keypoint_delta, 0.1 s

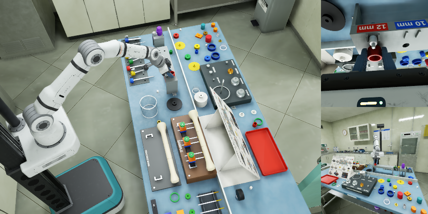R -6 1329 1151, 46 88 10, -21 0 98, 30. Base. Camera 1466, -4 82 56, 100 5 0

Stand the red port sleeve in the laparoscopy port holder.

R500502499502501490497501511
